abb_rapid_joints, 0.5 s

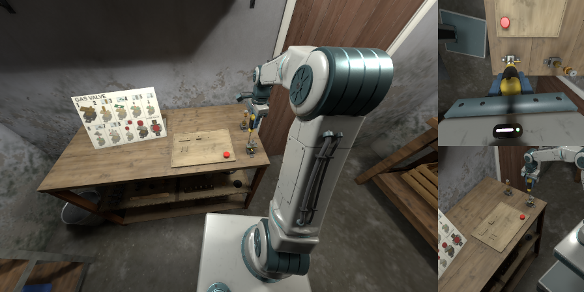R joints 1 19 5 99 -2 62 -102, 547 26 224, 0 0 -100, 96 29 0, 33. Torso joints 524. Camera 0 155 691, 64 5 -77, 7 -100 0
MoveAbsJ [1.0,19.5,5.2,98.8,-2.1,61.9,-102.0], vmax, fine, tool0;
g_MoveTo 32.5;
Set_torso [524.0];

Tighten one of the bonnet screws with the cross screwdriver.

MoveAbsJ [2.0,19.8,6.5,99.6,-2.7,60.7,-109.5], vmax, fine, tool0;
g_MoveTo 23.3;
